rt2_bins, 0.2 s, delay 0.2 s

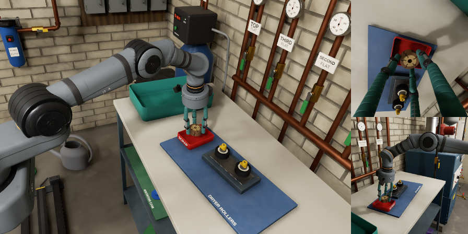R 724 250 931, 14 5 -99, 33 94 10, 55. Base. Camera 280 -504 1602, 34 74 -58, 92 -38 7

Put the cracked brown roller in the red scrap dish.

0 129 129 121 128 128 128 163 128 128 128
